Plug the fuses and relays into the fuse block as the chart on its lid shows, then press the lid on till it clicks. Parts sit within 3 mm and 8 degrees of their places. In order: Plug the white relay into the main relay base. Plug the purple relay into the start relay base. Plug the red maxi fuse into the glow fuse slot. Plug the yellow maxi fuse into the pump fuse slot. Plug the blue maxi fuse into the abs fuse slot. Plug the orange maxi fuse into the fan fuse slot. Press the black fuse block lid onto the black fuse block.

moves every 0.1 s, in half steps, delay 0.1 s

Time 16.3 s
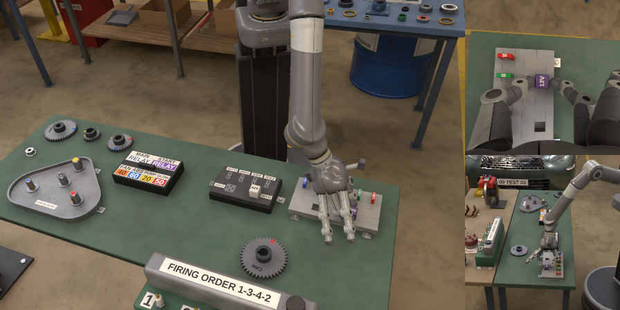C543 R569715424547585477462495407026t500473675i530623658m500523678r470624657e539580503

Rt500499500m500499499
Rt500502499i500501499m500494498r500498502
Rt500506498i500498502m500490496r500493506
R500496500t500511496i500495504m500483494
R500476500t500523491m500467484r500493506
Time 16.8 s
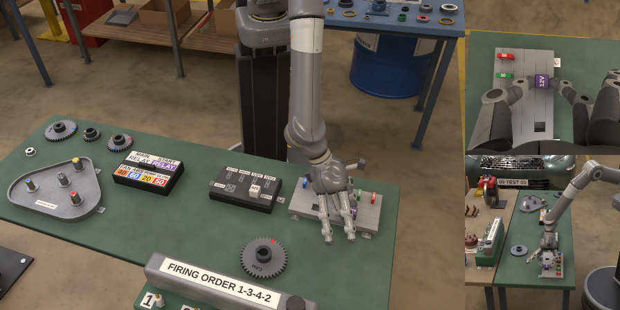C543 R569715424547585476462495407023t500474675i530620662m500521677r470620661e539580504

R498452500500502500500t500535483i500496503m500451469r500492506
R489430506500510500500t500538480i500496503m500448464r500492506
R474422511500520500500i500497502m500447464r500493505
R453446520500538500500i500498502r500494504
R436478527500556500500m500446464r500495503
